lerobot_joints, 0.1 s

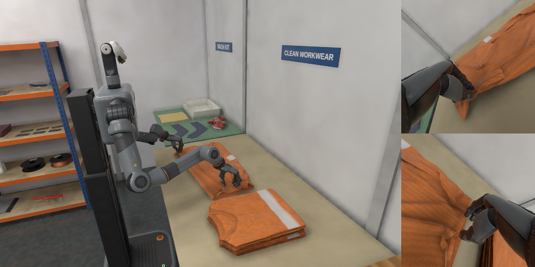R joints 2 27 -19 106 11 -65 26, 543 -255 64, -3 0 -100, 100 1 -3, 34, tips 17 21 123, 26 72 125, 6 72 125, -15 72 121. L joints -39 27 -27 128 -30 -45 52, 364 230 58, 19 2 -98, -97 -15 -19, 0, tips 15 -36 125, 24 -50 125, 6 -50 126, -13 -47 121. Torso joints 744. Base. Camera 181 -1274 791, 20 90 -38, 97 -24 -6
{"right_j1.pos": 1.6, "right_j2.pos": 26.9, "right_j3.pos": -18.5, "right_j4.pos": 106.2, "right_j5.pos": 11.5, "right_j6.pos": -65.5, "right_j7.pos": 25.6, "right_grip.pos": 36, "right_thumb_x.pos": 17.1, "right_thumb_y.pos": 21.2, "right_thumb_z.pos": 123.2, "right_index_x.pos": 25.8, "right_index_y.pos": 72.1, "right_index_z.pos": 124.6, "right_middle_x.pos": 5.6, "right_middle_y.pos": 72.1, "right_middle_z.pos": 124.6, "right_ring_x.pos": -14.8, "right_ring_y.pos": 72.1, "right_ring_z.pos": 121.0, "left_j1.pos": -39.0, "left_j2.pos": 26.8, "left_j3.pos": -26.7, "left_j4.pos": 128.3, "left_j5.pos": -29.5, "left_j6.pos": -44.9, "left_j7.pos": 51.8, "left_grip.pos": 0, "left_thumb_x.pos": 14.8, "left_thumb_y.pos": -35.8, "left_thumb_z.pos": 125.0, "left_index_x.pos": 23.7, "left_index_y.pos": -49.8, "left_index_z.pos": 124.6, "left_middle_x.pos": 5.6, "left_middle_y.pos": -50.2, "left_middle_z.pos": 125.8, "left_ring_x.pos": -12.6, "left_ring_y.pos": -47.5, "left_ring_z.pos": 121.3, "t1.pos": 744.0, "forward.pos": 0.0, "left.pos": 0.0, "turn_left.pos": 0.0}

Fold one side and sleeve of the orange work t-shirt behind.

{"right_j1.pos": 1.5, "right_j2.pos": 26.9, "right_j3.pos": -18.5, "right_j4.pos": 106.3, "right_j5.pos": 11.4, "right_j6.pos": -65.5, "right_j7.pos": 25.6, "right_grip.pos": 36, "right_thumb_x.pos": 17.1, "right_thumb_y.pos": 21.3, "right_thumb_z.pos": 123.6, "right_index_x.pos": 26.0, "right_index_y.pos": 72.7, "right_index_z.pos": 124.3, "right_middle_x.pos": 5.6, "right_middle_y.pos": 72.3, "right_middle_z.pos": 124.7, "right_ring_x.pos": -14.8, "right_ring_y.pos": 71.9, "right_ring_z.pos": 120.9, "left_j1.pos": -45.4, "left_j2.pos": 19.9, "left_j3.pos": -25.3, "left_j4.pos": 124.0, "left_j5.pos": -43.7, "left_j6.pos": -34.1, "left_j7.pos": 58.3, "left_grip.pos": 0, "left_thumb_x.pos": 17.8, "left_thumb_y.pos": -54.6, "left_thumb_z.pos": 119.1, "left_index_x.pos": 22.7, "left_index_y.pos": -43.2, "left_index_z.pos": 121.7, "left_middle_x.pos": 5.6, "left_middle_y.pos": -44.2, "left_middle_z.pos": 122.6, "left_ring_x.pos": -13.0, "left_ring_y.pos": -47.4, "left_ring_z.pos": 121.3, "t1.pos": 744.0, "forward.pos": 0.0, "left.pos": 0.0, "turn_left.pos": 0.0}
